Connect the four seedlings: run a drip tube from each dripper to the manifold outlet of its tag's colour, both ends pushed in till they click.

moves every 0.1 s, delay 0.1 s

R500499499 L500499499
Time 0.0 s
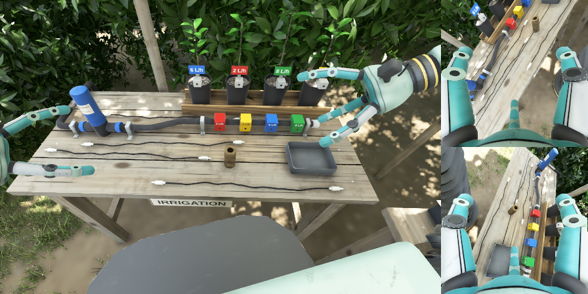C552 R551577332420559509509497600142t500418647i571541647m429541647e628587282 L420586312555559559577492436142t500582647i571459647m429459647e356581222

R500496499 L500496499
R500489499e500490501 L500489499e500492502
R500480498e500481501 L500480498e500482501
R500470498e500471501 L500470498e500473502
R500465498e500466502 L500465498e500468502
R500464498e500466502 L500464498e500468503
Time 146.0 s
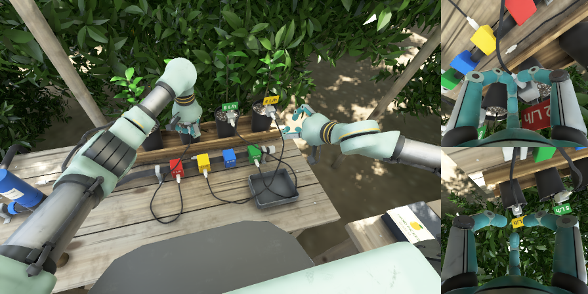C552 R558624370467557575423437514031t500477632i521512633m480512632e631577283 L471637373500600505400500493005t500514632i507494632m496493632e440587309

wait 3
Lt500477482m522518471
L498495505t500479484i477515475m520515475
L499497501500501500500t500490492i489508488m508508488
L499498498t500504499i506499498m491498498
L500498498t500509500i512495500m485494500
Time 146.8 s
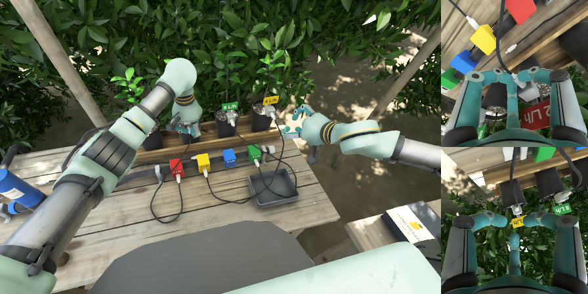C552 R558624370468557575423437515031t500477632i521512633m480512632e631577283 L471637373500600505400500493006t500515632i508493631m496492632e439588308

L500494495t500509501i514494502m483494501
L501488490t500507501i511495502m486496502
L501475482t500502500i504498501m490499501
L502460477t500499500m494500501
L494451472503497498500i499501500m500501500
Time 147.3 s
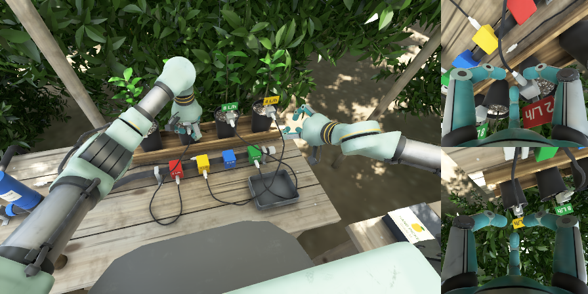C552 R558624368468557575423437515031t500477632i521512633m480512632e631577281 L471635370500600505400500493034t500525633i521488632m478487632e437588306

L478450468507493497500m504501500
L459458465511489495500e429500484
L443469465515486493500e419510472
L433478465517484492500e420519462
L429484466518483491500e424524453
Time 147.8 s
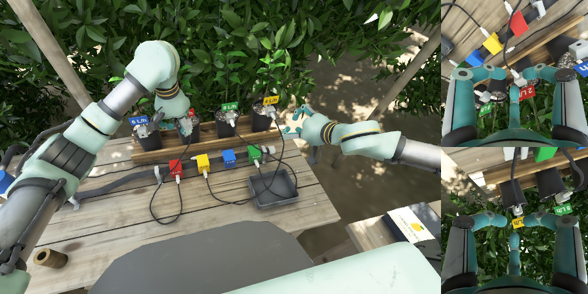C552 R557624369467557575423437515031t500477632i521512633m480512632e631577281 L463618360503599515401505485031t500523633i520488632m479488632e417586303

L428486467519483491500e430526447
L428487468519483491500e437527442
L428487468519483492500e444527438
L428487468519482492500e451527434
L428487468519482492500e458527430
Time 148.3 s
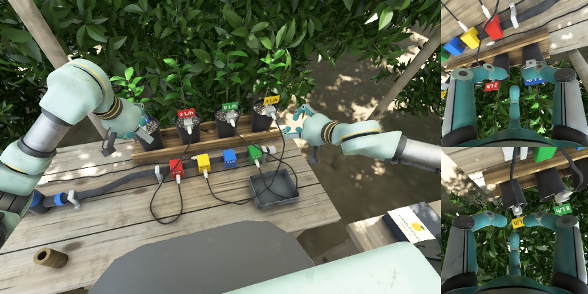C552 R558624369467557575423437515031t500477632i521512633m480512632e631577282 L434612348508590543409525466031t500523633i520489632m480488632e386598278

L428487469520482492500e464526427
L428487469520482492500e470526425
L428487469520482492500e476524423
L431488470519483492500e483523425
L434488472518484493500e490521430
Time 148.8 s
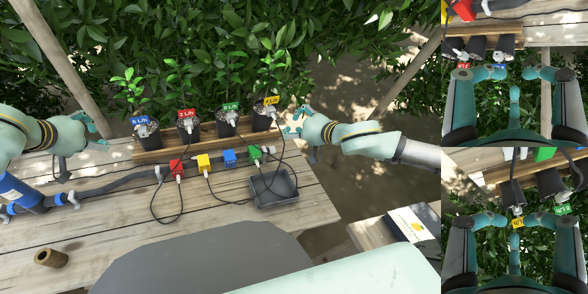C552 R558624369467557575423437515031t500477632i521512633m480512632e632577282 L407607337505575566423545455031t500523633i520489632m480488632e374607249

L441489475517486494500e497520439
L449490478514487495500e502518450
L459492482512490496500
L469494486509492497500
L480496490506494498500
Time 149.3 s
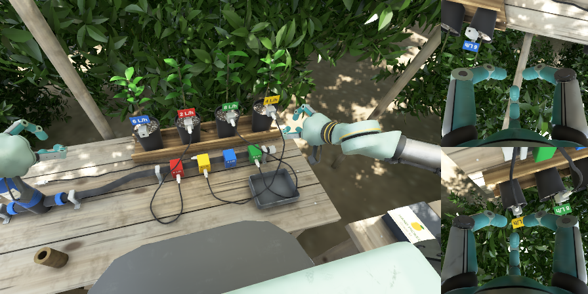C552 R558624369467557575423437515031t500477632i521512633m480512632e632577282 L388604330498561579434559453031t500523633i520489632m480488632e374613232

L488498494
L495498497
hold
hold
hold
hold
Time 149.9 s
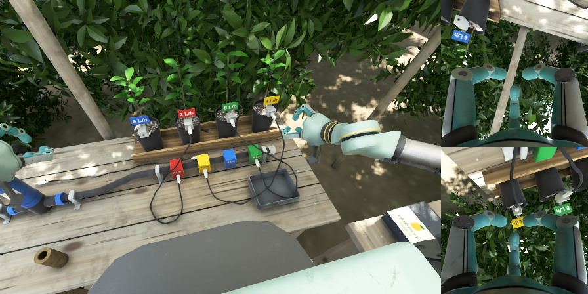C552 R558624369468557575423437515031t500477632i521512633m480512632e632577282 L383603328495557582438562453031t500523633i520489632m480488632e375615227

hold
L501499499
hold
hold
L501499499
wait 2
L500499499 B500503500
B500510500
B500521500
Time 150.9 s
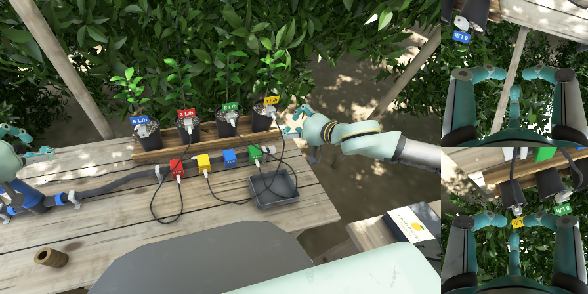C552 R558624369467557575424437515031t500477632i521512633m480512632e630577282 L383603328495557582438562452031t500523633i520489632m480488632e373615227

L496500498500500499500 B500533500
B500544500
B500553501
B499560501
B499565501
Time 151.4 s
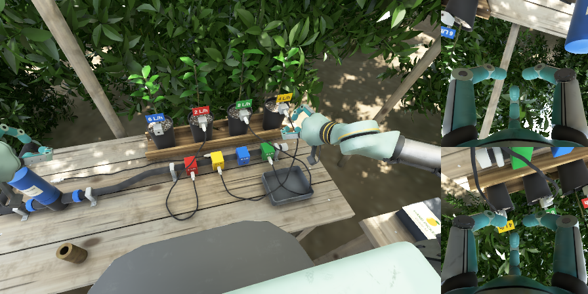C552 R557624369467557575423437514031t500477632i521512633m480512632e627577281 L382603327495557582438563452031t500523633i520489632m480488632e371615226

B500568500
B500568500
B500567500
B499564500
B500560501
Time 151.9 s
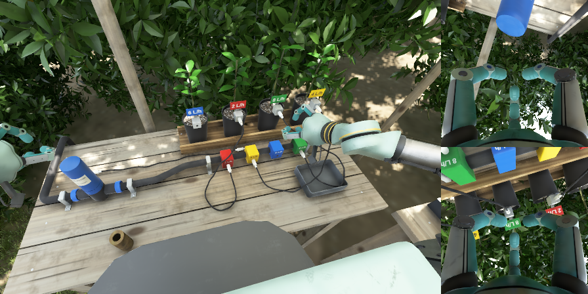C552 R558624369468557575423437515031t500477632i521512633m480512632e629577281 L383603328495557582438563452031t500523633i520489632m480488632e372615227

B500553501
B500544501
B500533500
B500521500
B500510500
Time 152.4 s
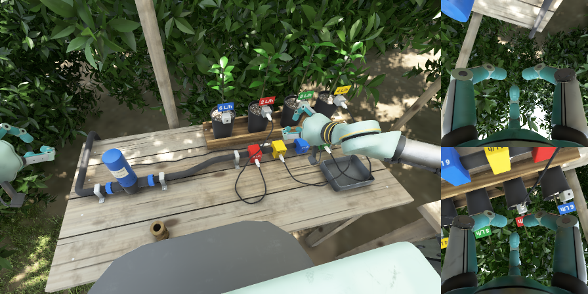C552 R559624369468557575423438515031t500477632i521512633m480512632e633577282 L384603328496557582438563453031t500523633i520489632m480488632e376615228

R504500500500500501500
R503500499
hold
hold
hold
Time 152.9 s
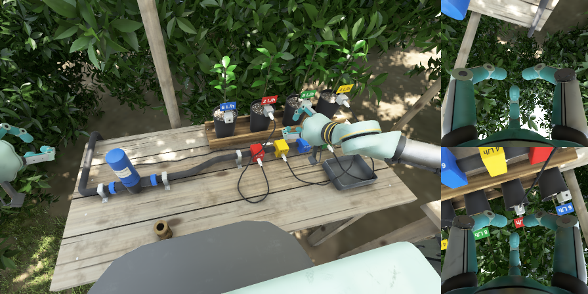C552 R558624369467557575424437515031t500477632i521512633m480512632e631577282 L383603328495557582438562452031t500523633i520489632m480488632e374615227

L500503502497498499500
L505507507494495498500
L510512513489491497500
L514517518486487496500
L515520522483485496500
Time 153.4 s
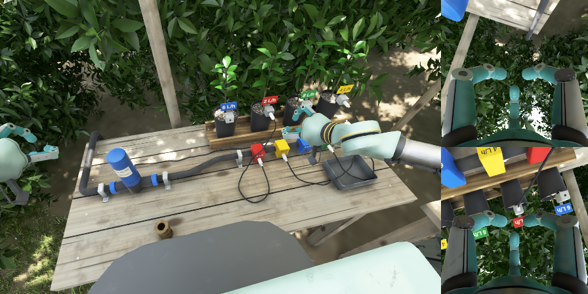C552 R558624369467557575424437515031t500477632i521512633m480512632e632577282 L385606330492563577442560445031t500523633i520489632m480488632e374612234

L516523524481484495500
L516524525480483495500e512489560
L516524525480483495500
L516524526481483495500
L517525527481483495500
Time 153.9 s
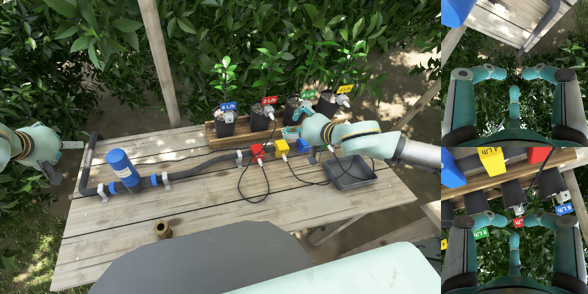C552 R558624369467557575424437515031t500477632i521512633m480512632e632577282 L390616339483581556460547421031t500523633i520489632m480488632e377608255

L518527528481483495500
L519529530480483495500
L520531531480483495500
L521533533480483495500
L521535535480483495500e550489555
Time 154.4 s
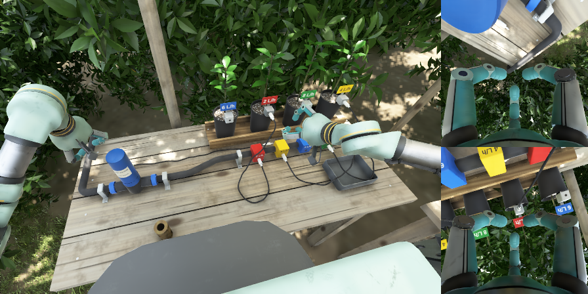C552 R558624369467557575424437515031t500477632i521512633m480512632e632577282 L397627350479593529483526405031t500523633i520489632m480488632e388603276

L522537535481483495500
L521540533482484495500
L519543528484486496500
L514543519489490497500
L508540511
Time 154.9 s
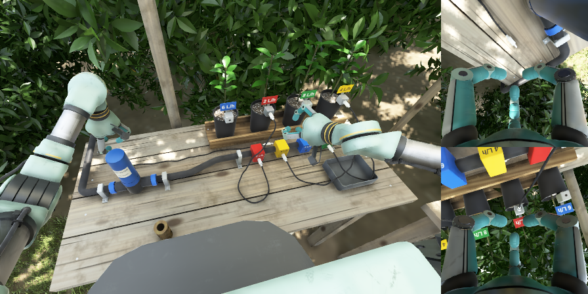C552 R558624369467557575424437515031t500477632i521512633m480512632e631577281 L405643362482598500505501400031t500523633i520489632m480488632e408597294

L502533503
L499524500
L499514498500500500500
L500507498
hold
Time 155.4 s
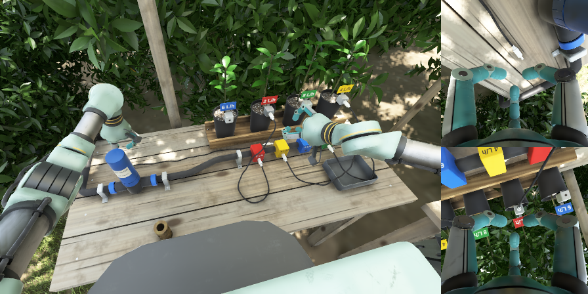C552 R558624369467557575424437515031t500477632i521512633m480512632e632577281 L406654364483598496508498400031t500523633i520489632m480488632e412598296

L500500498
hold
hold
hold
hold
hold
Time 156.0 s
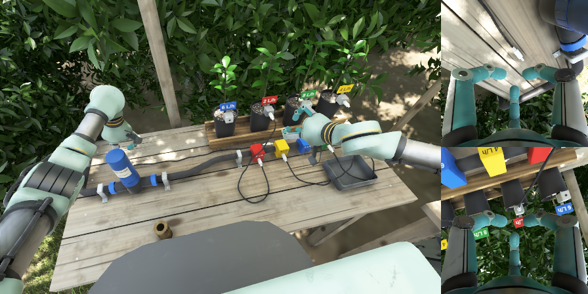C552 R558624369467557575424437515031t500477632i521512633m480512632e631577281 L406655364483598496508497400031t500523633i520489632m480488632e412598296

L499498497
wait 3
L500510495
L501521493501501500500
L502532491
L502536490501502500500
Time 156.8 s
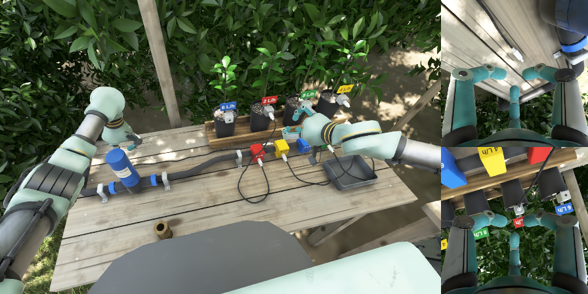C552 R558624369467557575424437515031t500477632i521512633m480512632e631577281 L406658363483598496508498400031t500523633i520489632m480488632e412600294

L501534492
L501532493
L500526496
L500522497
L500516498
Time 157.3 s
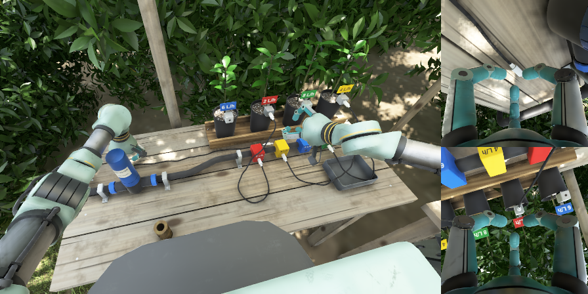C552 R558624369467557575424437515031t500477632i521512633m480512632e631577281 L407671361483598497506498400031t500523633i520489632m480488632e414604293

L500511498
L500506498
hold
hold
hold
